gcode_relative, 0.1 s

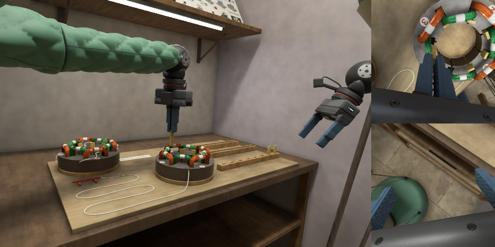R 414 -192 995, 27 47 -84, 86 -51 0, 110. L 643 144 988, 0 0 -100, -83 -56 0, 4. Base. Camera -12 406 1115, 89 -42 -15, -42 -91 6

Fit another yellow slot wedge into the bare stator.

T2 G91 G1 X0.1 Y-0.4 Z-3.2 A0.0 B0.0 C0.0 S0.0
